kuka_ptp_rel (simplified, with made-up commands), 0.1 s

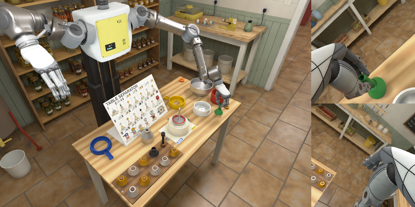R joints 44 129 -39 127 107 -47 28, 470 -505 580, 0 0 -100, 100 0 0, 104, tips 9 -10 133, 25 112 135, 7 113 135, -11 113 131. L joints 44 59 -78 80 37 -25 54, 696 394 85, 0 0 -100, -99 17 0, 13, tips 16 -36 134, 25 -63 135, 7 -65 135, -11 -45 63. Torso joints 870. Base. Camera 1123 -688 971, -54 56 -63, 72 69 -1

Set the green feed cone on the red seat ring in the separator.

R: PTP_REL {A1 -0.03, A2 -0.05, A3 0.03, A4 -0.03, A5 -0.03, A6 -0.03, A7 0.02}
L: PTP_REL {A1 0.70, A2 1.17, A3 0.37, A4 4.21, A5 -0.12, A6 -3.04, A7 1.02}
L: GRIP(0.0)
L: SET_thumb({thumb_x 1.0, thumb_y -1.0, thumb_z -0.1})
L: SET_middle({middle_x -0.7, middle_y 1.9, middle_z -0.4})
